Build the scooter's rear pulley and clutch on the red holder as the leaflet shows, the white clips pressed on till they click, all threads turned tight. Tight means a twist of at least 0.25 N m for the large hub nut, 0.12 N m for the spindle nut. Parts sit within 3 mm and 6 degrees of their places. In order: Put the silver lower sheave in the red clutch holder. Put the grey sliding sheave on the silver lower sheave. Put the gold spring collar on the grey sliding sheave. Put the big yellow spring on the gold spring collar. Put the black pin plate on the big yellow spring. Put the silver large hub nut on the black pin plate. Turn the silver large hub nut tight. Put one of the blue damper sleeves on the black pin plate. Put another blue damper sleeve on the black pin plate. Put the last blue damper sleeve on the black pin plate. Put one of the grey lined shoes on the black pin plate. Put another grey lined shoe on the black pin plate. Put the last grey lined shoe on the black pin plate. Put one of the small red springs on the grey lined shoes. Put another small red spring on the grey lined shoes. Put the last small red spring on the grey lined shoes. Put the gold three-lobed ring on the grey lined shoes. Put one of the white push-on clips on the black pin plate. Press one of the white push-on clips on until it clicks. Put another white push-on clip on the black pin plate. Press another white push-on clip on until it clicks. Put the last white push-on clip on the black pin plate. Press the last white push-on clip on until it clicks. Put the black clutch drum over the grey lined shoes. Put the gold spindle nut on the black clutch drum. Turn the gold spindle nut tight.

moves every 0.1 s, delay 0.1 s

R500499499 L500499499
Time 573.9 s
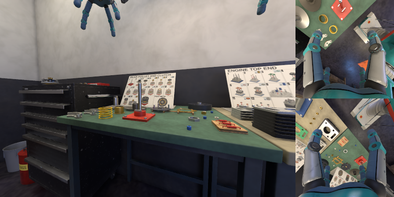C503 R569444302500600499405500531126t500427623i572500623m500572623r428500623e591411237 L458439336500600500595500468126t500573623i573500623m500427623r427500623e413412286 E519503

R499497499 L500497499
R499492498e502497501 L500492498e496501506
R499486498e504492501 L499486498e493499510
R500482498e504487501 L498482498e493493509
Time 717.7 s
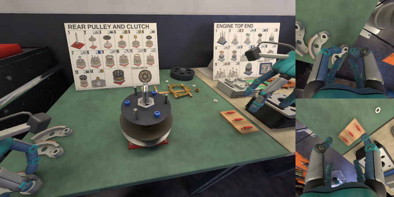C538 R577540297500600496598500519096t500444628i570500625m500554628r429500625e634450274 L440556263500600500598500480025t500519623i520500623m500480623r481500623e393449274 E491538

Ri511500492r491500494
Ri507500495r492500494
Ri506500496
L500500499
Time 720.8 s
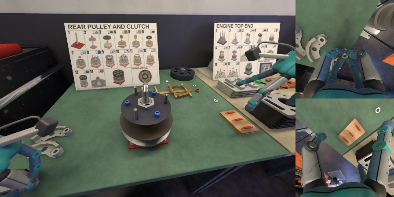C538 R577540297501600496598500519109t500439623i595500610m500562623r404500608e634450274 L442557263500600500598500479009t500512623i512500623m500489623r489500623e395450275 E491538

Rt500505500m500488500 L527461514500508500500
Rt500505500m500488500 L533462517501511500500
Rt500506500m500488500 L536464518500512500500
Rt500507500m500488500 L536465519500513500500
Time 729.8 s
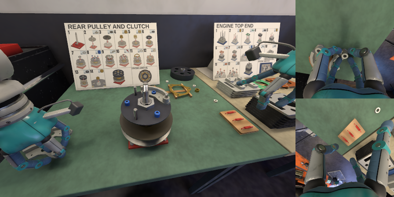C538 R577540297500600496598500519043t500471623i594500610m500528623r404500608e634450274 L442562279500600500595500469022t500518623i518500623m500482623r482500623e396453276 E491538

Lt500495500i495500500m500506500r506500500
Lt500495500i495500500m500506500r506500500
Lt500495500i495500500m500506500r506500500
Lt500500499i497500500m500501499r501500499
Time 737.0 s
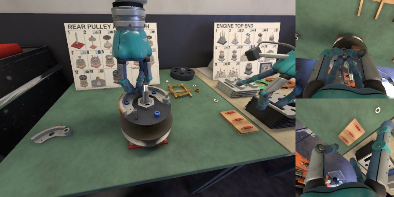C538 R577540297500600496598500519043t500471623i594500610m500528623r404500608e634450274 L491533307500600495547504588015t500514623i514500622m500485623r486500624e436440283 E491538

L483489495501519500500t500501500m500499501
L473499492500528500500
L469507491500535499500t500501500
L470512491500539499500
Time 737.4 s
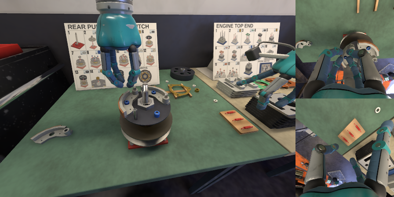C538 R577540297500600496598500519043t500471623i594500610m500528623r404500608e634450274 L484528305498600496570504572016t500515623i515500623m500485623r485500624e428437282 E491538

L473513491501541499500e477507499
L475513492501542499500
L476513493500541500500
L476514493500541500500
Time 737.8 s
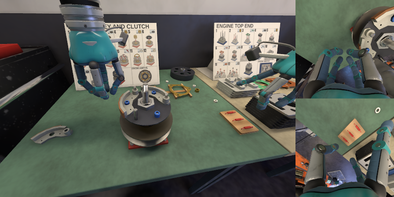C538 R577540297500600496598500519043t500471623i594500610m500528623r404500608e634450274 L471534302498600499598502519017t500515623i515500623m500484624r485500624e417440281 E491538

L477514493500541499500
L477514493500542499500e480508496
L477514493500542499500e480507495
L477514493500541499500e481509495
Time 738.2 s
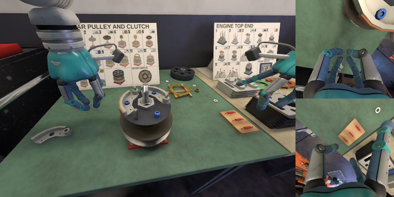C538 R577540297500600496598500519043t500471623i594500610m500528623r404500608e634450274 L461541299498600500591502458017t500515623i515500623m500484624r485500624e407445280 E491538

L475515493500541499500e481508494
L473516492500542499500
L472518491500541499500
L472518492500537499500
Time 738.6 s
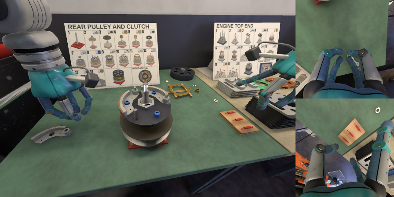C538 R577540297500600496598500519043t500471623i594500610m500528623r404500608e634450274 L450548296499600500548501412017t500515623i515500623m500484624r485500624e399448277 E491538

L476515493500529499500
L481511494500519500500
L490505497500509500500
L497501499500503500500
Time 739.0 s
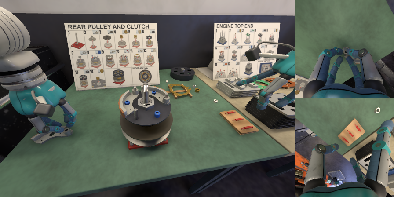C538 R577540297500600496598500519043t500471623i594500610m500528623r404500608e634450274 L439556293500600500507500400017t500515623i515500623m500484624r485500624e391452273 E491538

hold
hold
L501505500t500504500i504500500m500497499r496500499
L501511501500500500500i505500500m500496499r495500499
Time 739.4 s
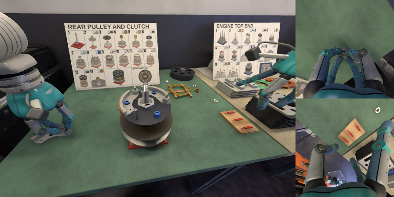C538 R577540297500600496598500519043t500471623i594500610m500528623r404500608e634450274 L439556293500600500504500400017t500515623i515500623m500484624r485500624e390453273 E491538

L501512501t500504500m500496500
L501509499r497500500
L500505499
hold
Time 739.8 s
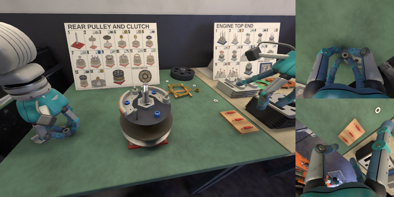C538 R577540297500600496598500519043t500471623i594500610m500528623r404500608e634450274 L439561294500600500504500400025t500519623i519500623m500481623r481500623e392457274 E491538

hold
hold
Lt500495500i495500500m500505500r504500500
hold
Lt500495500i495500500m500506500
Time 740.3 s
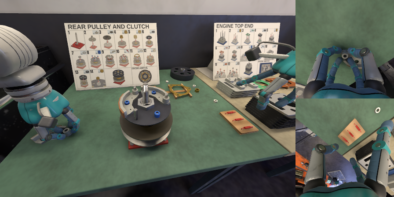C538 R577540297500600496598500519043t500471623i594500610m500528623r404500608e634450274 L439562294500600500504500400022t500518623i518500623m500482623r482500623e392457274 E491538

Lt500495500i495500500m500506500r504500500
Lt500495500i495500500m500506500r504500500
Lt500495500i495500500m500506500r504500501
Lt500501500i494500500m500501499r505500500
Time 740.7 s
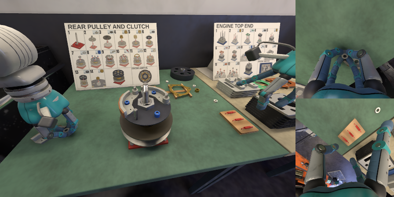C538 R577540297500600496598500519043t500471623i594500610m500528623r404500608e634450274 L439562294500600500504500400012t500513624i513500624m500487624r486500623e392457275 E491538

Lt500496498i495500497m500508496r505500498
Lt500488494i485500491m500517490r514500492
Lt500482489i477500484m500525484r522500485
Lt500481488i475500482m500527481r524500483
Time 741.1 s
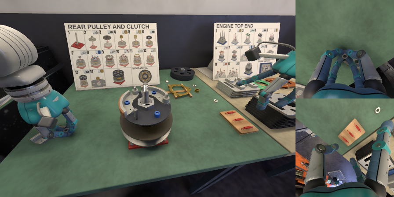C538 R577540297500600496598500519043t500471623i594500610m500528623r404500608e634450274 L439562294500600500504500400010t500512623i511500623m500488624r488500623e392457274 E491538

Li476500483
hold
hold
L500492499e502493500
L501485499500499500500
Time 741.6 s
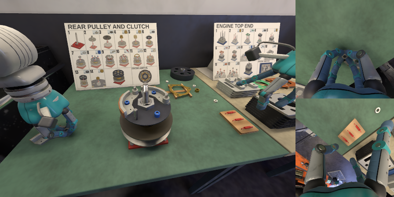C538 R577540297500600496598500519043t500471623i594500610m500528623r404500608e634450274 L439562294500600500504500400009t500511623i511500623m500489623r488500622e392457274 E491538

L504475500500490500500
L508468499500479500500
L514465498500469500500
L518467497499463501500e508480499
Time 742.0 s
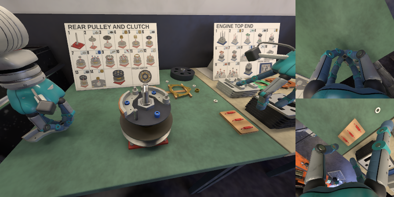C538 R577540297500600496598500519043t500471623i594500610m500528623r404500608e634450274 L441552293500600500520500402009t500511623i511500622m500489623r488500623e391450273 E491538

L520470496499461501500e512481501
L520473496500460500500e512482501
L518475497500460500500
L518477496499460501500
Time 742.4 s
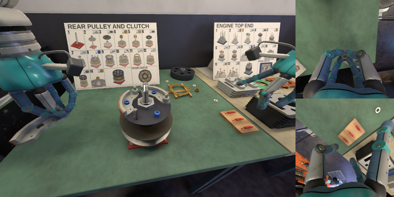C538 R577540297500600496598500519043t500471623i594500610m500528623r404500608e634450274 L449539292500600500570500428009t500511623i511500622m500489623r488500623e395442273 E491538

L519478497499459501500
L518479497500459500500e515484500
L518480497500460500500
L519481496500460501500
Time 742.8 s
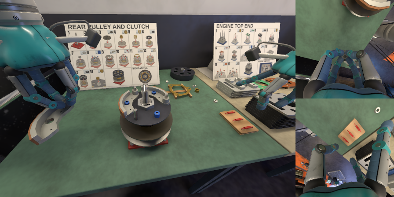C538 R577540297500600496598500519043t500471623i594500610m500528623r404500608e634450274 L457530291500600500598500481009t500511623i511500622m500489623r488500623e400435273 E491538

L520482497500460501500
L521483497500460500500
L522484496500460500500e523483499
L523485495500460500500e527482498
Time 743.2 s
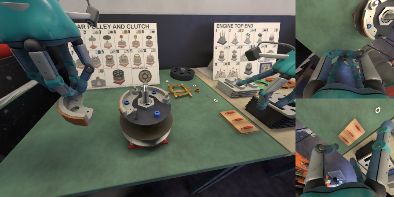C538 R577540297500600496598500519043t500471623i594500610m500528623r404500608e634450274 L466523290500600500592500540009t500511623i511500622m500489623r488500623e408429273 E491538

L526487495500460500500
L528488496500459500500
L530489495500459500500
L532491494500461500500
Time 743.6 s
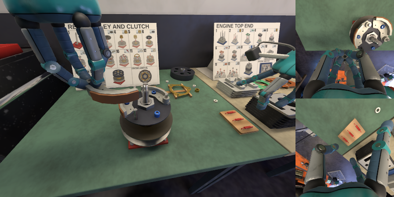C538 R577540297501600496598500519043t500471623i594500610m500528623r404500608e634450274 L477518288500600500552500585009t500511623i511500622m500489623r488500623e420421272 E491538

L532497494499464500500
L530504495499469500500
L519514497500479500500
L509522498501488500500i477500485m500526483
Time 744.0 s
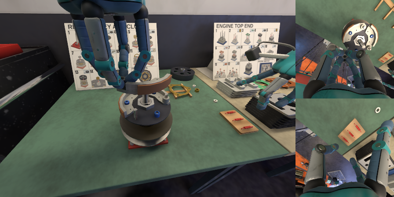C538 R577540297500600496598500519043t500471623i594500610m500528623r404500608e634450274 L491517286500600500501500600009t500511623i511500622m500489623r488500623e436418272 E491538

L502521499500495500500
L500515499
L500508499
L500502499
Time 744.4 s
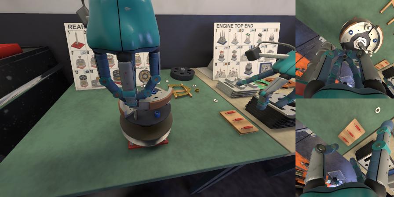C538 R577540297500600496598500519043t500471623i594500610m500528623r404500608e634450274 L493526286500600500490500599009t500511623i511500623m500489623r488500623e442422274 E491538

hold
hold
L500499500500501499500
L500500499501502498500
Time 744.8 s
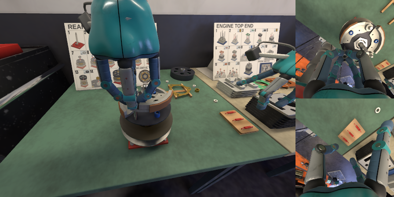C538 R577540297500600496598500519043t500471623i594500610m500528623r404500608e634450274 L493526286500600500490500600009t500511623i511500623m500489623r488500623e442422274 E491538

L500501499501504498500
L500500499500504498500
L501501499500503498500
L501501499e502500500
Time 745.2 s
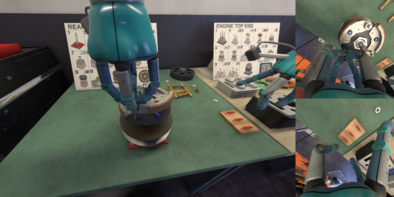C538 R577540297500600496598500519043t500471623i594500610m500528623r404500608e634450274 L493527286503600500495500600009t500511623i511500623m500489623r488500623e441423275 E491538

L500502499e504500500
L500503499r524500483e503502501
L500504500e502503501
L500504500
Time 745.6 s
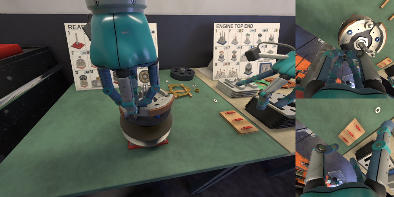C538 R577540297500600496598500519043t500471623i594500610m500528623r404500608e634450274 L493529286504600501496500600009t500511623i511500623m500489623r488500622e442423275 E491538

L500503499
L500503499
L500504499
L500504500
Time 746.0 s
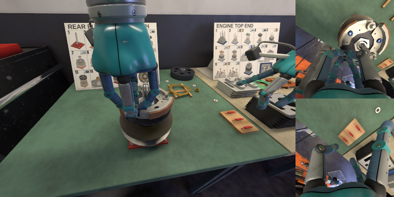C538 R577540297500600496598500519043t500471623i594500610m500528623r404500608e634450274 L493531286504600501496500600009t500511623i511500623m500489623r488500622e443424275 E491538

L500504500
L500504499
L500504499
L500504499
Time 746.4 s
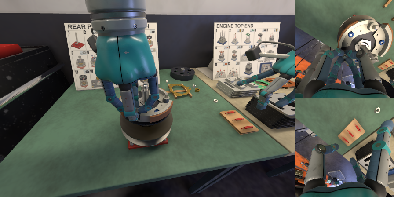C538 R577540297500600496598500519043t500471623i594500610m500528623r404500608e634450274 L493534286504600501496500600009t500511623i511500623m500489623r488500622e444426276 E491538

L500502499
L500500499
hold
hold
R500508499 Lt500491495i488500493m500514492r513500492
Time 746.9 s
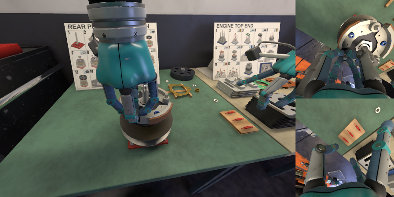C538 R577540297500600496598500519043t500471623i594500610m500528623r404500608e634450274 L493535286504600501496500600009t500511623i511500623m500489623r488500622e445427276 E491538

R500518499 L500498500t500499500i499500500m500501500r501500500
R500525500 L500494500t500501500i501500500m500499500r499500500
R500528500 L500488499t500503500i503500500m500497500r498500500
R500525499e494512512 L499483499r498500499
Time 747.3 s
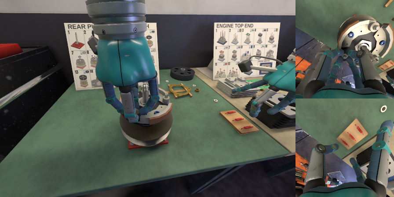C538 R577549297501600496598500519043t500471623i594500610m500528623r404500608e633454277 L493533286504600500496500600013t500513624i513500623m500486624r486500623e444426276 E491538

R500518498e495508509 L496480500
R500508499 L486480502m500498500r499500500
L473482504t500501500i501500501
L462486506500500501500
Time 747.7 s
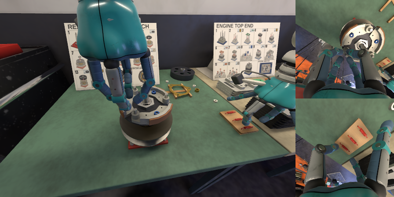C538 R577556297500600496598500518043t500471623i594500610m500528623r404500608e631458281 L489526287504600501496499600016t500515623i514500623m500485624r485500623e439422274 E491538

L455491507i501500500
L452494508
L452495508500500502500
L452495507
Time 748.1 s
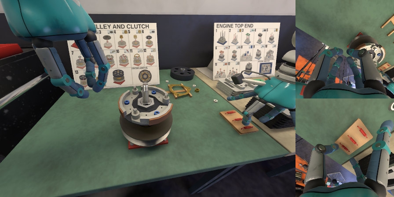C538 R577556297500600496598500518043t500471623i594500610m500528623r404500608e631458281 L469522290503600501496500600018t500515623i515500623m500484624r485500623e422418271 E491538

L453494507
L458495507
L465496506500500501500
L473497504
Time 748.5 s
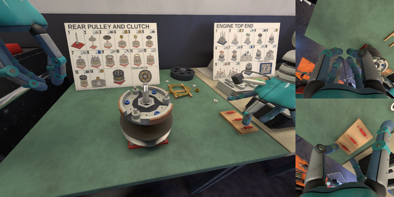C538 R577556297500600496598500518043t500471623i594500610m500528623r404500608e631458281 L450521293501600501496500600018t500515623i515500623m500484624r485500623e405419265 E491538

L482497503500500501500
L491497501
L497498500
hold
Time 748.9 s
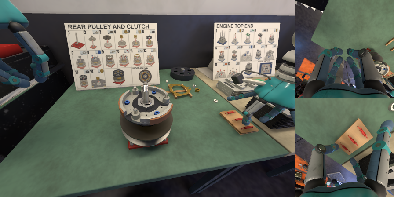C538 R577556297500600496598500518043t500471623i594500610m500528623r404500608e631458281 L443520294500600500496500600018t500515623i515500623m500484624r485500623e398419262 E491538

hold
R500506499500500499500
R499512500499500499500
R499512500
R500509499
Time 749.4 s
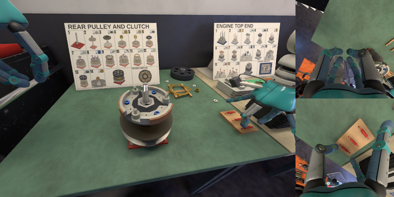C538 R577558297501600495598500518043t500471623i594500610m500528623r404500608e630459283 L443520294500600500496500600018t500515623i515500623m500484624r485500623e398419262 E491538

R501507499
R501505499
R500502499
hold
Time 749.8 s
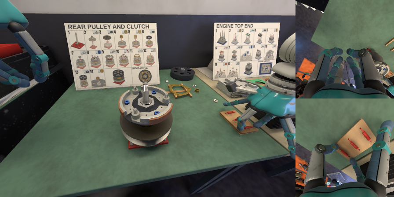C538 R577562297501600495598500519043t500472623i594500610m500528623r404500608e629462284 L443520294500600500496500600018t500515623i515500623m500484624r485500623e398419262 E491538

hold
Rt500505500i502500498m500496500
R500500499
hold
Rt500501500
Rt500503498i502500498m500495498r501500501
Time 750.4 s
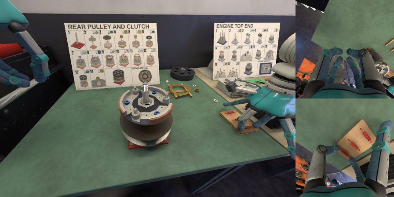C538 R577562297501600495598500519038t500475623i593500611m500527623r404500608e629462284 L443520294500600500496500600018t500515623i515500623m500484624r485500623e398419262 E491538

Rt500506498i500500499m500492497r503500503
Ri499500501r504500504
Ri498500501r505500504
Ri499500501m500494499r505500504
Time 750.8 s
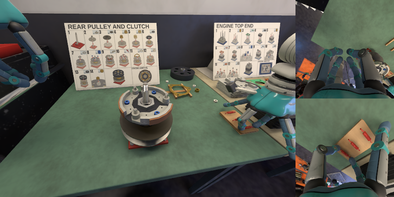C538 R577562297501600495598500519035t500476623i591500613m500524622r406500610e629462284 L443520294500600500496500600018t500515623i515500623m500484624r485500623e398419262 E491538

Rm500495499
Rt500504499i497500502m500494499r504500503
Rt500503499i498500502m500493498r505500503
Ri497500502m500492497r505500503
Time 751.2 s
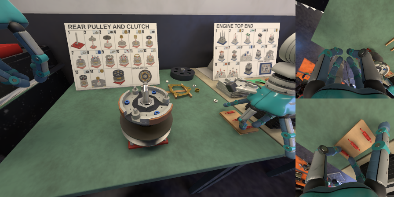C538 R577562297501600495598500519029t500480621i590500614m500522621r410500614e629462284 L443520294500600500496500600018t500515623i515500623m500484624r485500623e398419262 E491538

Rt500505498i496500503m500491497r505500503
Ri495500503r506500503
hold
R500499499r506500503
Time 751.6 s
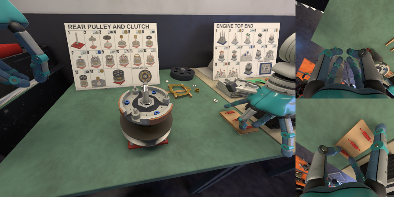C538 R577562297501600495598500519029t500480621i586500617m500522622r417500618e629462284 L443520294500600500496500600018t500515623i515500623m500484624r485500623e398419262 E491538

R500496499i496500502r505500503
R500493499i495500503
R500490499
R500482500
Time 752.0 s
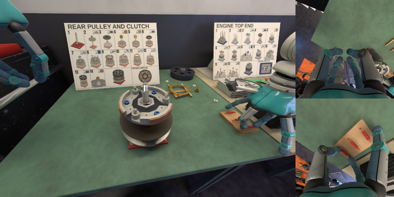C538 R577561297501600495598500518029t500480622i581500619m500522622r423500621e629461284 L443520294500600500496500600018t500515623i515500623m500484624r485500623e398419261 E491538

R500472500
R497466500500499500500
R492465500
R481468501500497500500e493485505
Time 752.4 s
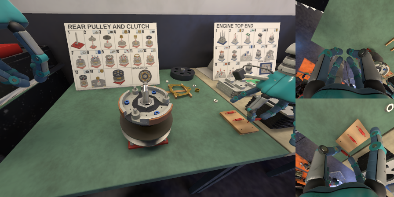C538 R576550297501600495598500519029t500479622i579500621m500522622r424500622e631455280 L443520294500600500496500600018t500515623i515500623m500484624r485500623e398419261 E491538

R467471503500495500500e482488519
R455474504500494500500e471492530
R451478504500494500500e466494533
R450479504500493500500e460494533
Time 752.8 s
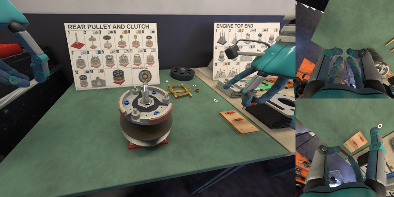C538 R563538298502600496597500525029t500479622i578500621m500522622r424500622e624450286 L443520294500600500496500600018t500515623i515500623m500484624r485500623e398419262 E491538

R449479504500492500500e459492530
R449479504500492500500e455493527
R450480504500492500500e454494523
R449482504500491501500e454494519
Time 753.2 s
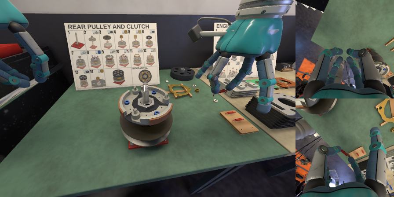C538 R541529300503600496593499536029t500479622i578500621m500522622r424500622e606447300 L443520294500600500496500600018t500515623i515500623m500484624r485500623e398419262 E491538

R448484504500491501500
R448485504500492500500
R448487504500493500500
R449489504500493501500
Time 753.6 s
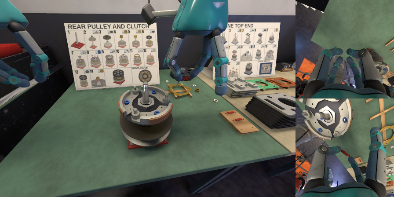C538 R519522302503600496588499548029t500479622i578500621m500522622r424500622e585445307 L443520294500600500496500600018t500515623i515500623m500484624r485500623e398419261 E491538

R453491504501494501500
R462497503501496500500
R472505501500497500500
R483516501e481509501
